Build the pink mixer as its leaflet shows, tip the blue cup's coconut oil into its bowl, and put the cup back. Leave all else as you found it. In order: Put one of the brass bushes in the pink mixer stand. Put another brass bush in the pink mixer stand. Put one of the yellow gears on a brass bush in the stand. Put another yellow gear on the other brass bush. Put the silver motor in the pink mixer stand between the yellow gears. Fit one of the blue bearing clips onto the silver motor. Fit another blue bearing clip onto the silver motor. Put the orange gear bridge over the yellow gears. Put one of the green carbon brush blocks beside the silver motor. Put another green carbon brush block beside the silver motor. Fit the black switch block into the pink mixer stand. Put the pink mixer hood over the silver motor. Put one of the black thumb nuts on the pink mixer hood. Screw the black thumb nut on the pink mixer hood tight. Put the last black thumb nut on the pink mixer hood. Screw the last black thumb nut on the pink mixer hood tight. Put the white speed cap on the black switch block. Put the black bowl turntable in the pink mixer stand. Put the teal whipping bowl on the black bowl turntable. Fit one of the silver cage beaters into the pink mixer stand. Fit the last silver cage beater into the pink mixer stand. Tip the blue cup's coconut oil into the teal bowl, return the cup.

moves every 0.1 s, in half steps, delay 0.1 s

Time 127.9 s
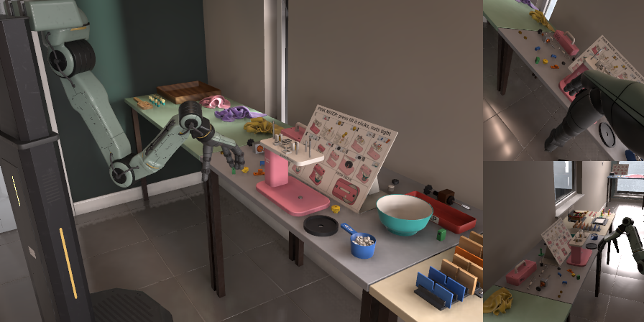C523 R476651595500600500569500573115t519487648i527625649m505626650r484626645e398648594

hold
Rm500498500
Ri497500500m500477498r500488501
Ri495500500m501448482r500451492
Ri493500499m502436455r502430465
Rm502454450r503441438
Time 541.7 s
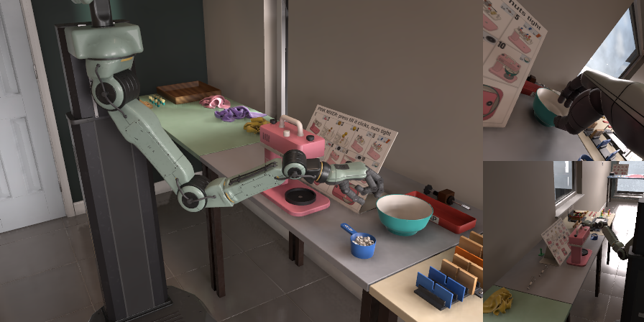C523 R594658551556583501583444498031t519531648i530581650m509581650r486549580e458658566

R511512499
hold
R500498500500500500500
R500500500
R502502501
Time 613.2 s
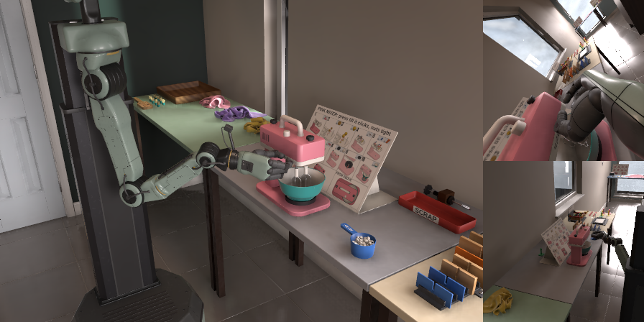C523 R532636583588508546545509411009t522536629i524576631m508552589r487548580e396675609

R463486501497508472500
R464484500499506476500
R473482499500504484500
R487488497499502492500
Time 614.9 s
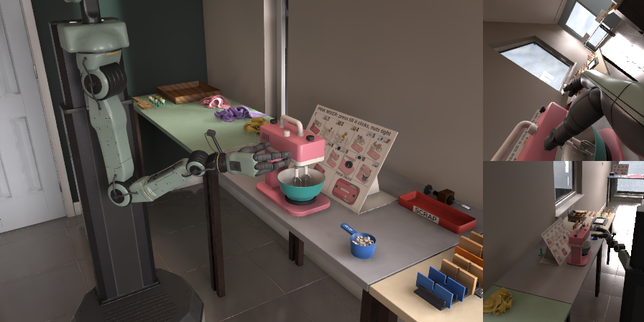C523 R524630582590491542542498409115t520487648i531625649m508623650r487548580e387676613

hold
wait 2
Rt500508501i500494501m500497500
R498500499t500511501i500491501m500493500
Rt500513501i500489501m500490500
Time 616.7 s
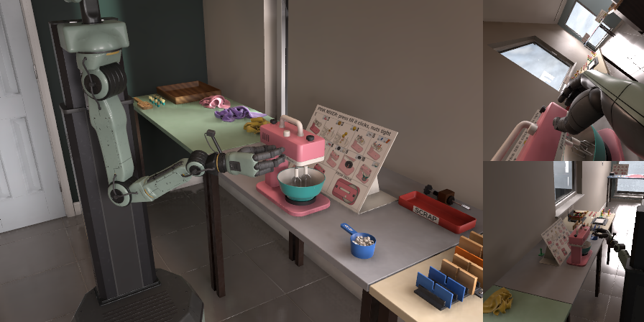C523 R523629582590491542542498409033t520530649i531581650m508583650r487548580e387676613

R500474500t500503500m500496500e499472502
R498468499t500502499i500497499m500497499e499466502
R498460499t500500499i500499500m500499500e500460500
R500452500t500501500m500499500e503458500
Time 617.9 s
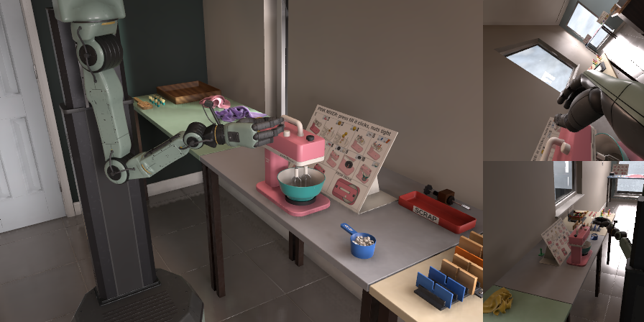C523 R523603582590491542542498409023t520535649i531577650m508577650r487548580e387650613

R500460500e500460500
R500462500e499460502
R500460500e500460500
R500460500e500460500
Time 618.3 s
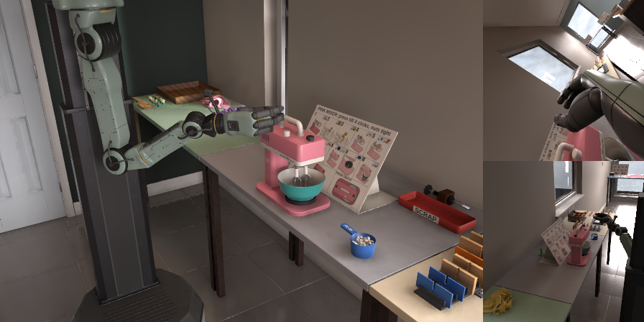C523 R523594582590491542542498409023t520535649i531577650m508577650r487548580e387641613

R500458500e500460500
R500460500e500460500
R500458500e500460500
R500462500e499460502
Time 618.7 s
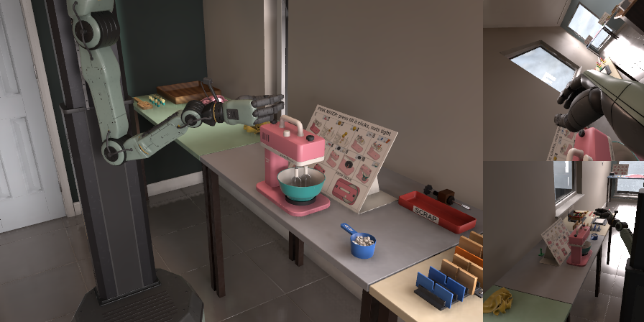C523 R523585582590491542542498409023t520535649i531577650m508577650r487548580e387632613

R500460500e500460500
R500460500e500460500
R500460500e500460500
R500460500e499460502
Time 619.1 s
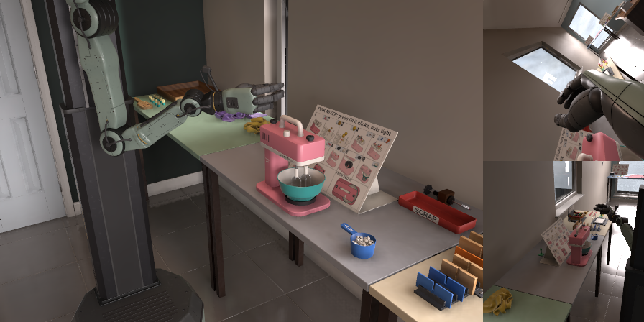C523 R523576582590491542542498409023t520535649i531577650m508577650r487548580e387623613

R500460500e500460500
R500462500e499460502
R500460500e499460502
R500460500e500460500
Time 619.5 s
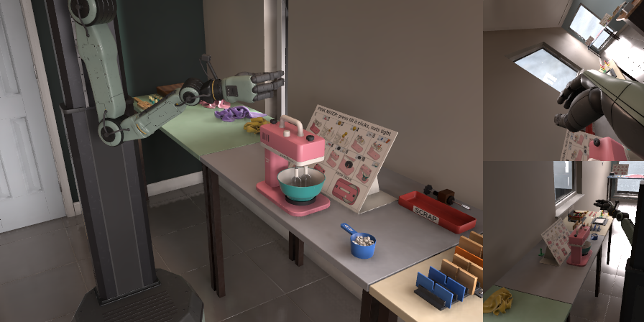C523 R523567582590491542542498409023t520535649i531577650m508577650r487548580e387614613

R500460500e500460500
R500462500e497460500
R498466499e496460502
R498474499e493464502
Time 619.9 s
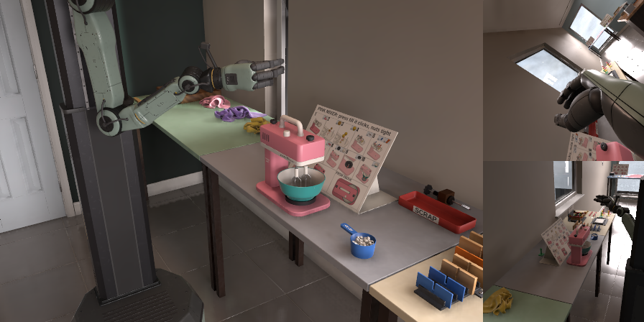C523 R523558582590491542542498409023t520535649i531577650m508577650r487548580e387605613

R500484500e496476502
R500492500e500490500
hold
hold
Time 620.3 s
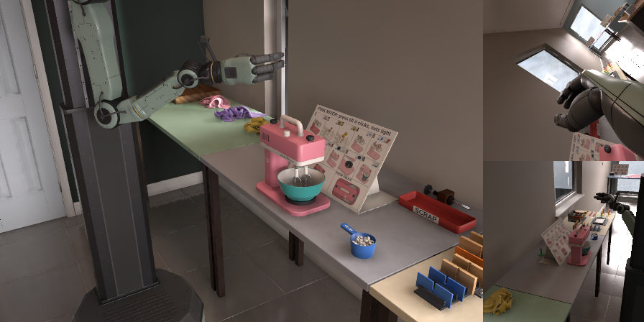C523 R523556582590491542542498409023t520535649i531577650m508577650r487548580e386602613

hold
R499498502
B505500500
B514500500
B524500500
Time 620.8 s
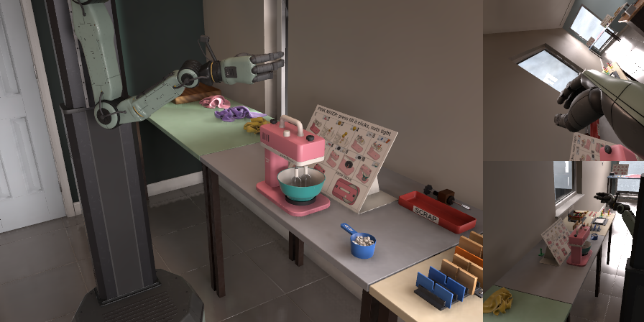C523 R524555581590491542542498409023t520535649i531577650m508577650r487548580e388602611

B533500500
B541500500
B548500500
B553500500
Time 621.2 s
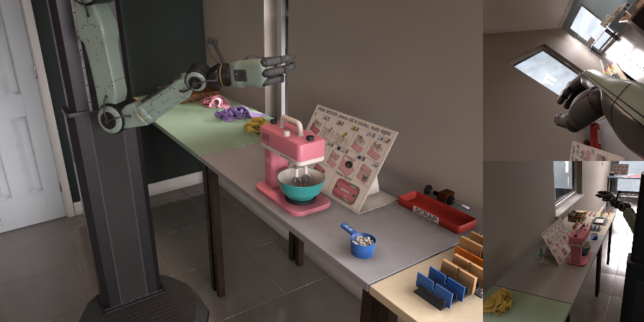C523 R533555564590491542542498409023t520535649i531577650m508577650r487548580e396602595

B556500500
B558500500
B559500500
B557500500
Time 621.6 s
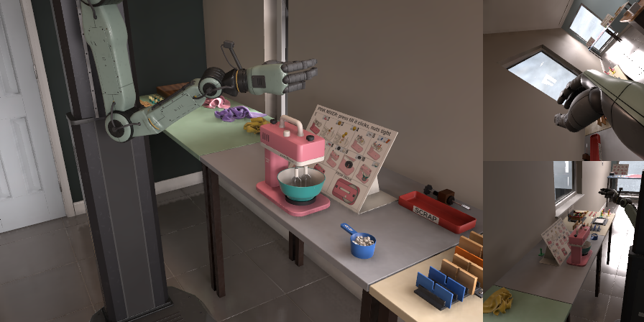C523 R546555542590491542542498409023t520535649i531577650m508577650r487548580e409602573

B553500500
B548500500
B541500500
B533500500
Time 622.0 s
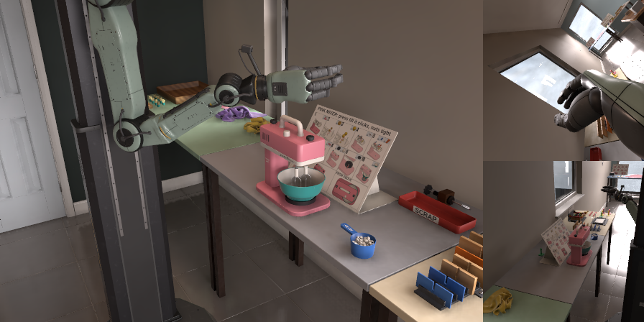C523 R556556522590491542542498409023t520535649i531577650m508577650r487548580e419602554

B525500500
B515500500
hold
hold
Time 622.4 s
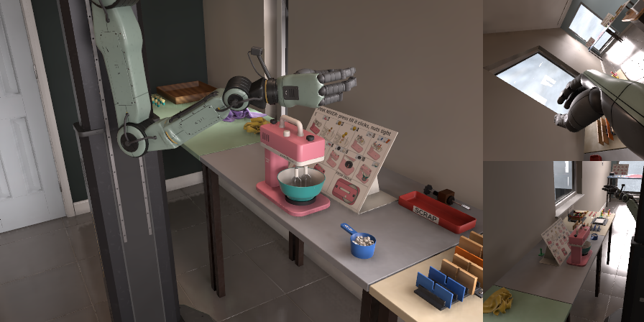C523 R560556516590491542542498409023t520535649i531577650m508577650r487548580e423602548

hold
hold
hold
hold
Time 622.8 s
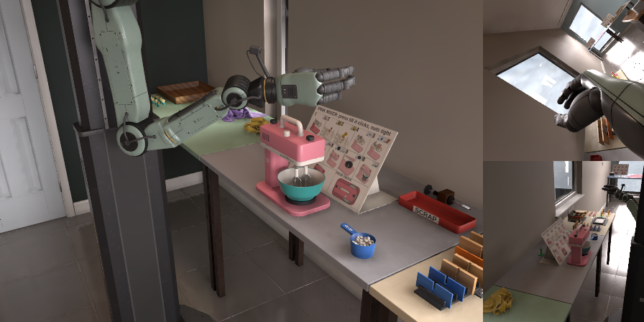C523 R560555517590491542542498409023t520535649i531577650m508577650r487548580e423602548

hold
hold
R506516502506498505500
R517536501513498510500
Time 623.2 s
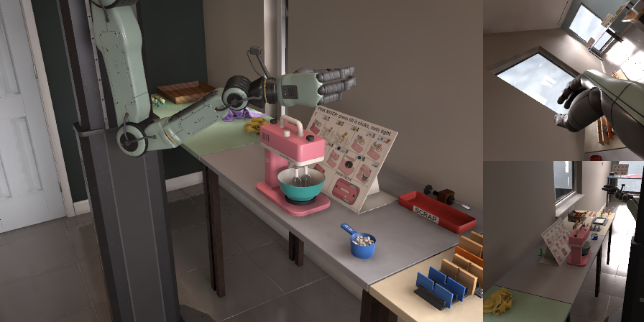C523 R560557517590492542542500409023t520535649i531577650m508577650r487548580e423602548

R526556500520496516500
R530572501525496523500
R527588504532496531500
R522602507537498537500
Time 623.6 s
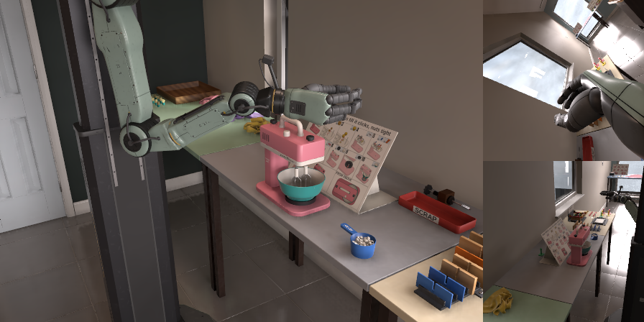C523 R566573517590499544543525413023t520535649i531577650m508577650r487548580e426601547

R513612510540502540500
R504616511540508540500
R496618515538510536500
R489618520536512531500
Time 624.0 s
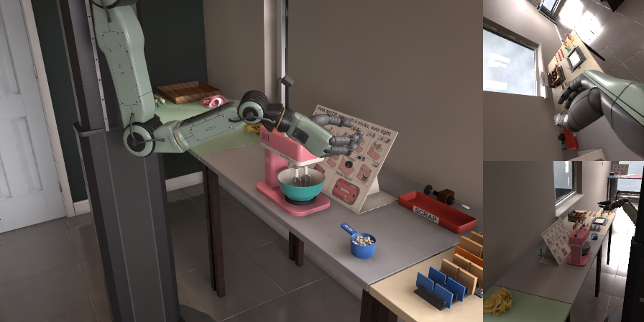C523 R568599520590511541527561426023t520535649i531577650m508577650r487548580e427601547

R484618520535514530500
R483616522535516530500
R484616520533516532500
R484616520533516532500
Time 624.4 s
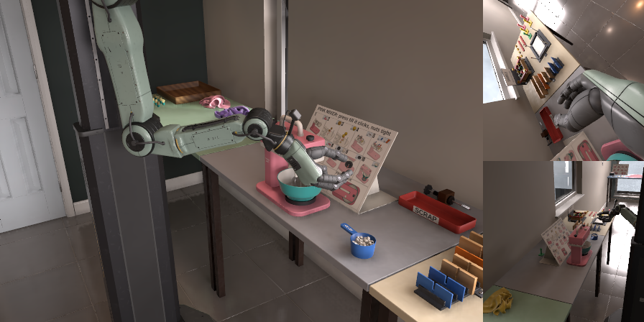C523 R564626524591521535502583444023t520535649i531577650m508577650r487548580e427601547

R485616522535518533500
R485614522534518535500
R485612522531518532500
R488606521530518529500
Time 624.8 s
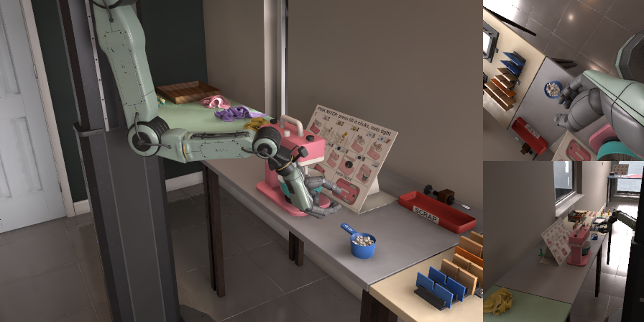C523 R561653529589535529475591468023t520535649i531577650m508577650r487548580e432601546

R495592519526516526500
R502572517518512519500
R510552513511508512500
R513534510507504508500
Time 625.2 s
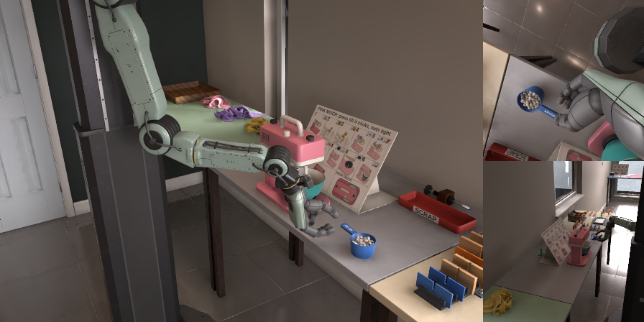C523 R561670533587543526460590486023t520535649i531577650m508577650r487548580e441599544

R511516506
hold
hold
hold
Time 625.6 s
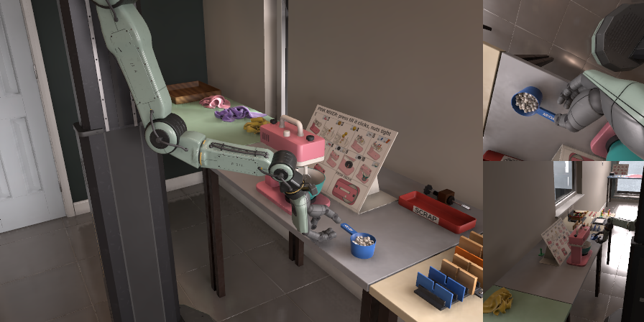C523 R562672533586544526458590487023t520535649i531577650m508577650r487548580e443599544

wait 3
R500498500
hold
R500500500
hold
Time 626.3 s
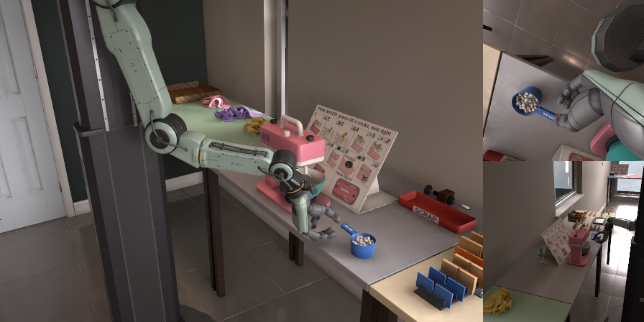C523 R562672533586544526458590487023t520535649i531577650m508577650r487548580e443599544

hold
R515510504
R528518507501502498500
R534516509
R534508509
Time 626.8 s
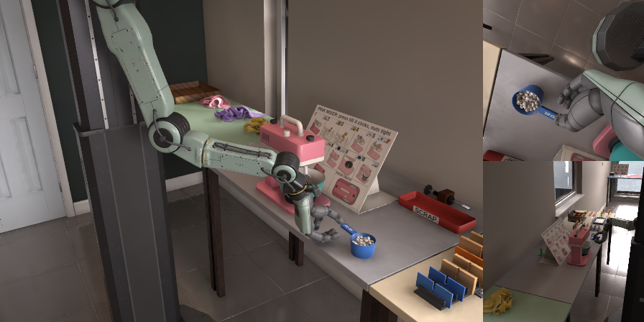C523 R566675534586543526459590488023t520535649i531577650m508577650r487548580e449597544

R529502508
R522502507
R515500504
hold
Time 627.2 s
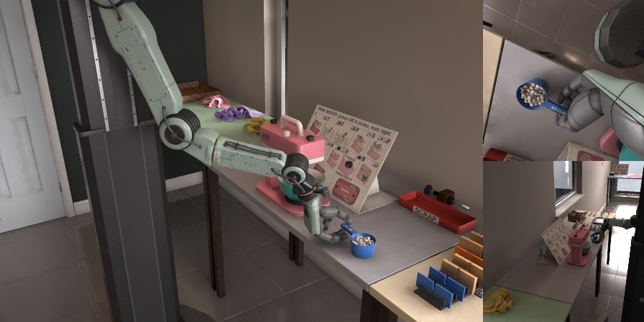C523 R573675536587543525459590488023t520535649i531577650m508577650r487548580e455595543

hold
Rt500501500i500499500m500498500
Rt500505500i500495500m500495500
Rm500495500
Rt500504500i500495500m500495500
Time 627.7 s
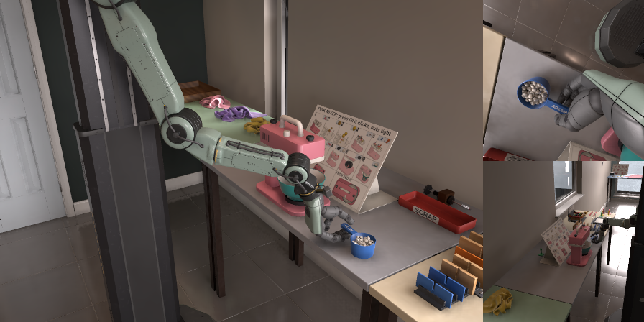C523 R573675536586543525458590488018t520538649i531575650m508574650r487548580e455595543

Rt500504500i500495500m500495500
Rt500504500i500495500m500495500
Rt500504500i500495500m500495500
Rt500499500i500494500m500500499
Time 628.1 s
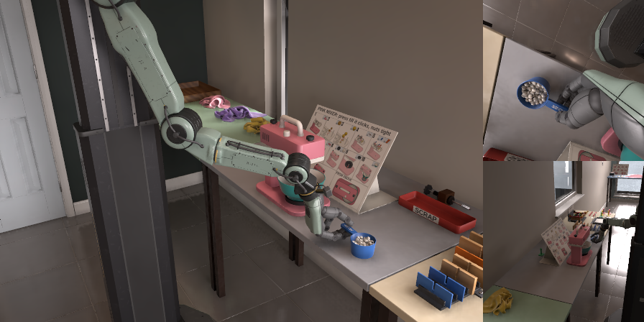C523 R573675536586543526458590488008t520542649i531569650m508569650r487548580e455595543

Rt500504498i499498499m500498498
Rt500510497i499497498m500496498r500500497
Rt501515496i499496498m500494498r500500496
Rt501513496i499495498
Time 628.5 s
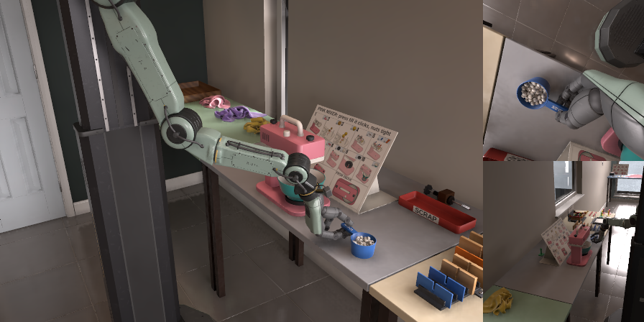C523 R573675536586543526458590488006t520543648i531568650m508568650r487549578e455595543

Ri499494498m499493497r500500497
Rr500500497
Rr500500497
Rr500501497
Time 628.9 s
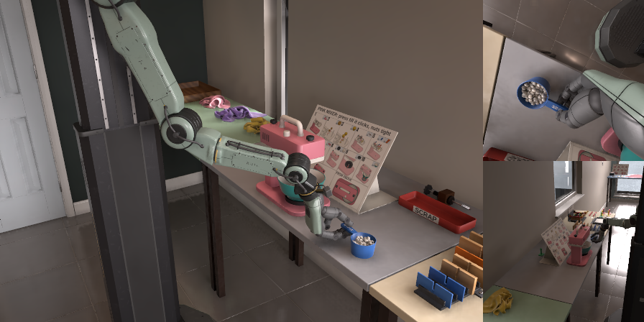C523 R573675536586543526459590488005t520544648i531568650m508568650r487549574e455595543

Rr500501497
Rt502515495i498493497m500492496r500501497
R500500500502500491500t503526490i497487495m499487494r500501498
R500498500506500479500t504533486i497484494m499484492r500501498
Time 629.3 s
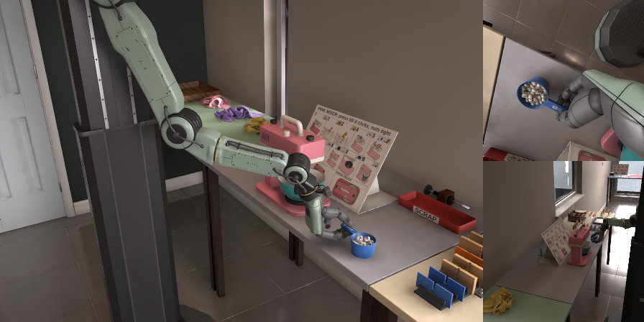C523 R573675536588541526461591488004t520544648i530567649m508567649r487550570e454595543

R496496499510500472500t504533485r500501498
R496494499511500467500t504533485i497485493m498484492r500501498
R497492500509500466500m497485493
R498490499508500471500m498486493
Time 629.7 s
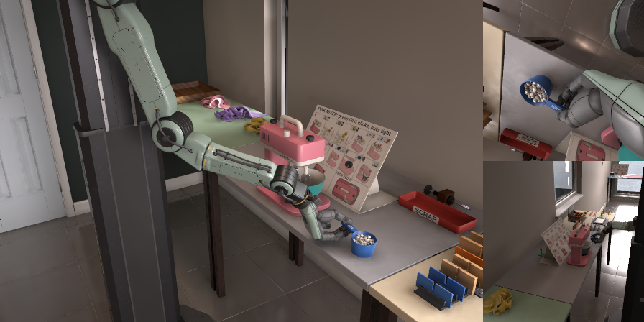C523 R573673536594518528483598495002t520544648i530566649m506564648r487551567e447598543

R498490499507500475500
R498488499506500477500t503534484m501489494
R498488499505500478500
R498484499504502482500
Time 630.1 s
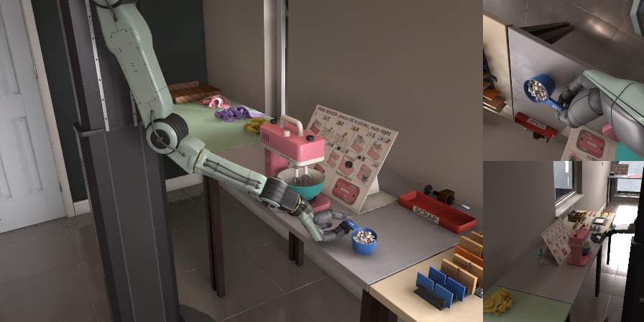C523 R573670536596499529500600501002t521544648i530567649m508563648r487551567e444599543

R498480499
R498480499
R500486500
hold
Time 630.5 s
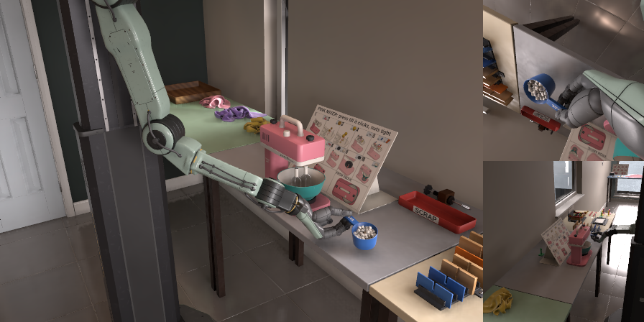C523 R573666536596496528504600501002t521544648i530567649m508563648r487551567e441599543

hold
hold
hold
hold
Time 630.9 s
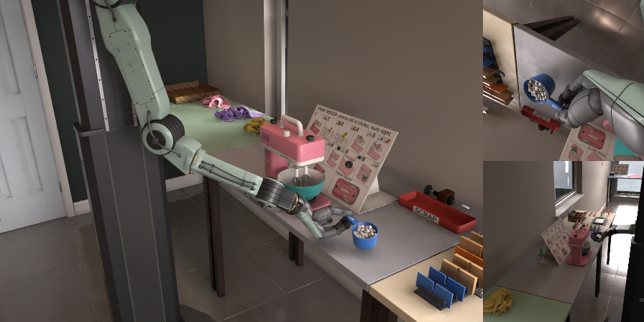C523 R573666536596496528504600502002t521544648i530567649m508563648r487551567e441599543

R500482500
R500468500498498499500
R501474498494492501500t501534485i497483494m499489495
R505490497491484505500
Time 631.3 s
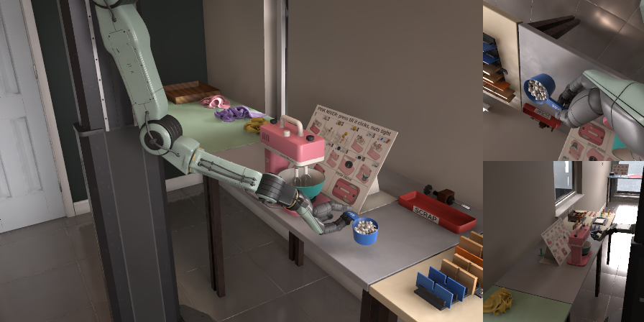C523 R573662536595497530503600500002t521544648i530567649m508563648r487551567e440600544

R511508493483472509500
R510526490478460511500
R503530490478448511500
R494526488480442509500
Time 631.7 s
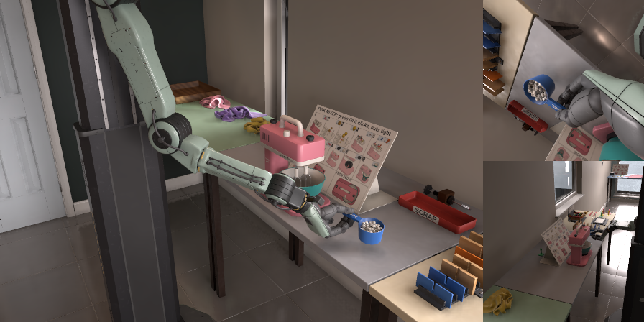C523 R574667536582510557498599486002t521544649i530567650m508564648r487551567e451596538

R482514488485440506500
R473500489489440501500
R466484488494442498500
R461474492499446494500
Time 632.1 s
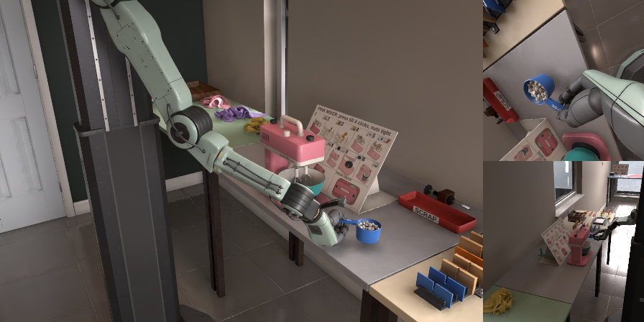C523 R567668534549516586506597478002t521544649i530567650m508564648r487551567e465588527

R463470499502458494500t500534484i497483492m499490495
R468472508502472494500
R478476521501490498500
R483480535502506501500
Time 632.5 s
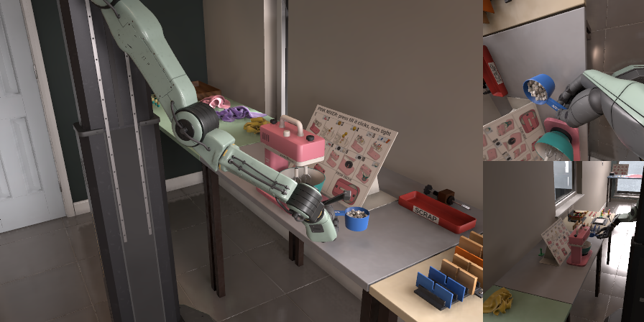C523 R559662536530514594513597482002t521544648i530567650m508564648r487551567e465588525

R486474543502512501500
R484468546503514502500
R484464543
R482466539502492501500
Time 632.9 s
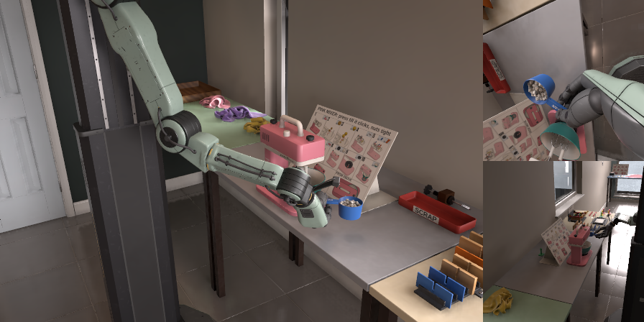C523 R556655546538514591509598481002t520544648i530567650m508564648r487551567e452595535

R482466529501472498500
R483470522501452498500
R483472518501438498500
R482472516501428496500
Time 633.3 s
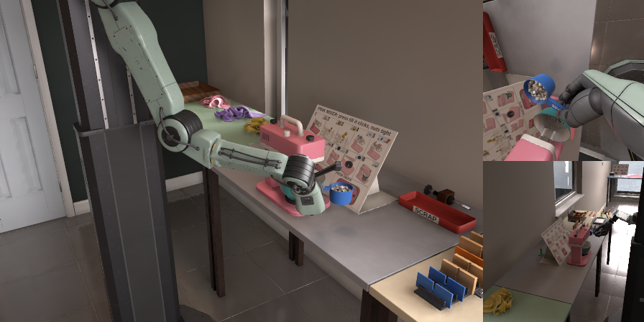C523 R550648552507514599515598485002t520544648i530567650m508564648r487551567e460592532

R480474522502428497500
R479480529500440500500
R480490535499456502500t499534484i498484493
R481498533500474500500
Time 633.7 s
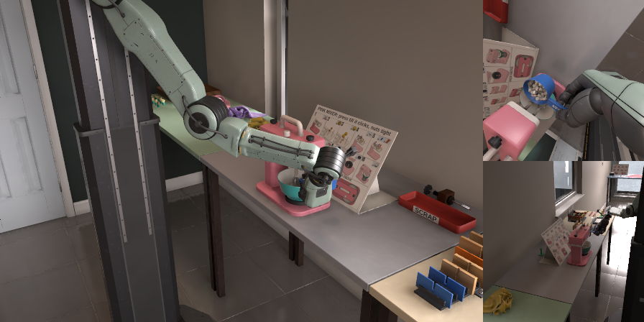C523 R544645558464514592520598493002t520544648i530567649m508564648r487551567e476582530

R487502523
R493502509500496500500
hold
hold
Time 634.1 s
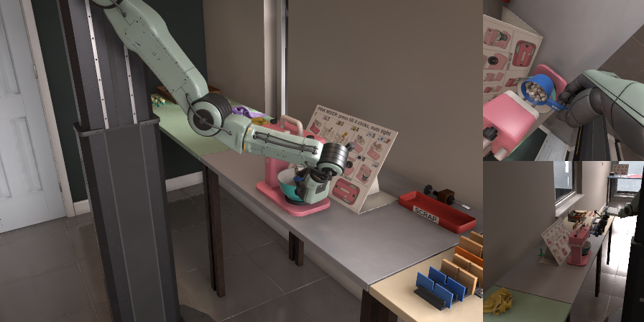C523 R542645561459514590520598494002t520544648i532566649m508565649r487551567e477582532

hold
hold
hold
hold
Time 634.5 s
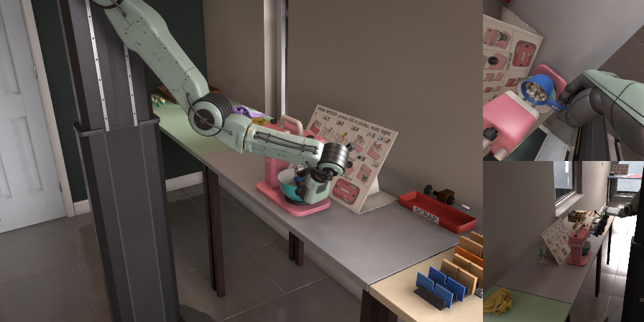C523 R542645561459514590520598494002t520544648i532566649m508565649r487551567e477582532

R496496505491502495500
R491494511482504491500
R486492517476504489500
R485490519473504489500
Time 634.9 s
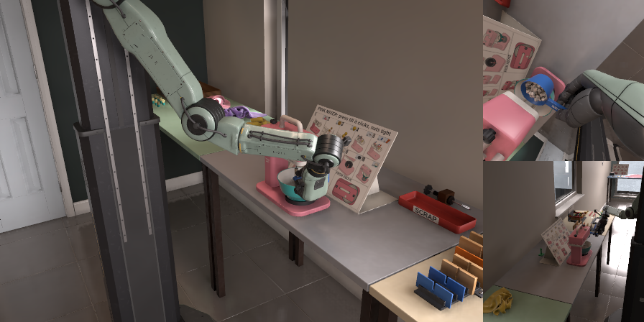C523 R541645562463527589525595481002t520544648i532566649m508565649r487551567e468588537

R485490519470504489500
R485492522465504490500
R484494526459504488500
R484494526457504484500
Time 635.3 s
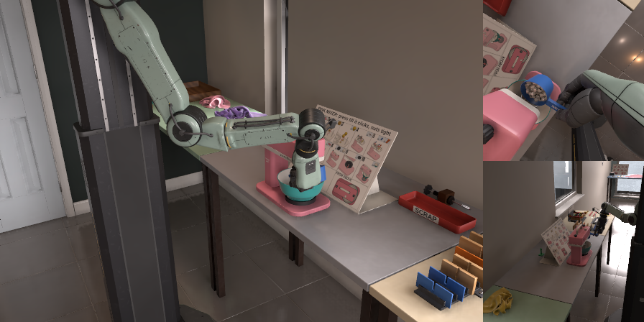C523 R538644567469554578532583455002t520544648i532566649m508565649r487551567e456595544

R486494524457502481500
R490496523458502479500
R493500518461502479500
R496502515462502480500
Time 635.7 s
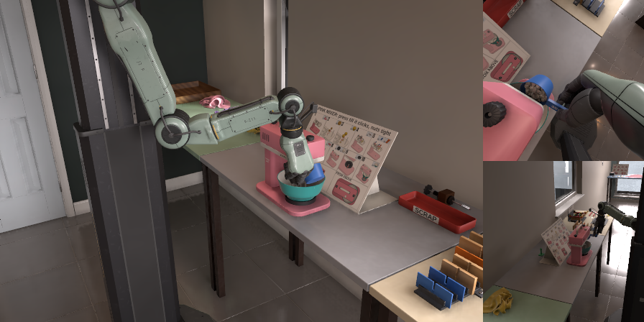C523 R536644570482581556542558430002t520545648i532566649m508565649r487551567e446598551

R498502516465504480500
R498504516468504479500
R497504513469504481500
R500508510471504482500
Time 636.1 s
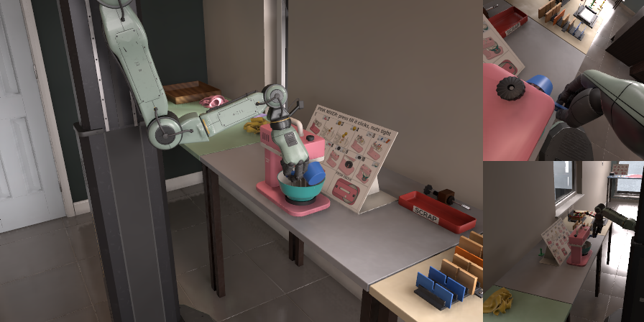C523 R536646572496595532546531417002t519545648i532566649m508565649r487551567e439600555

R502512507475504480500
R502518507476502479500
R502520507476500476500
R499518507477496474500
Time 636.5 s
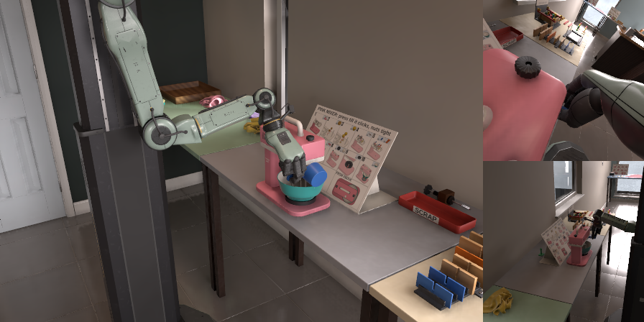C523 R537650573512598513548506412002t519545648i532566649m508566649r487551567e434601556

R494518508478492473500
R490516510480488474500
R486514512479486475500
R484514510477484477500t502534484i496486494
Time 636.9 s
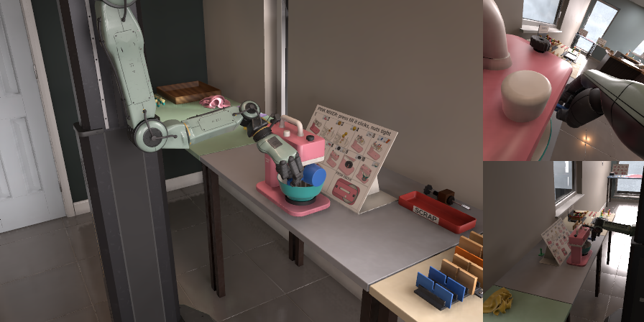C523 R536653575531595498554481418002t519545648i532565649m508566649r487551567e426601553

R484512510476484479500
R484510510474486482500
R485506509474490484500
R489506507472494488500
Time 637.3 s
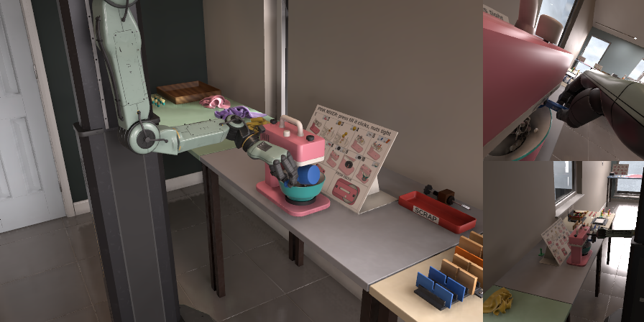C523 R533655576545588484557458430002t519545648i531566649m508566649r487551567e422602551

R493506505469496491500
R500504503469496491500
R506504499470496486500
R511506493474488482500
